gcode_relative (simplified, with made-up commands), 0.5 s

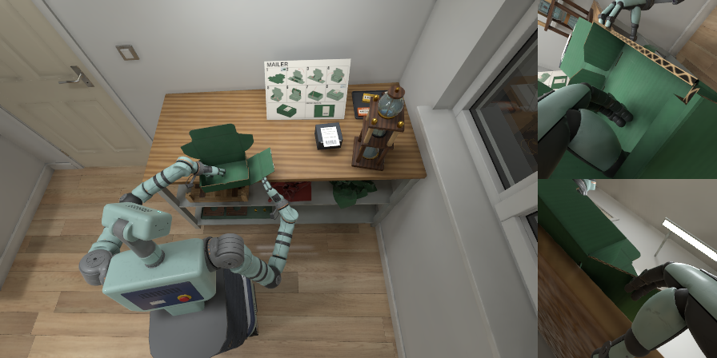R 440 -418 840, 96 19 -19, 12 31 94, 71, tips 12 -3 104, 18 82 105, 4 79 105. L 516 -178 865, 24 -5 -97, 4 100 -4, 41, tips 10 -16 103, 16 -68 105, 3 -70 105. Base. Camera -166 -419 2001, 47 -1 -88, -16 -98 -8

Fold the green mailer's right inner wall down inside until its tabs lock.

T1 G91 G1 X7.0 Y16.9 Z53.0 A-4.1 B0.9 C14.4 S73.3
T1 M100 (middle) -0.6 1.2 0.2
T2 G91 G1 X0.0 Y0.0 Z0.0 A0.0 B0.0 C0.0 S48.4
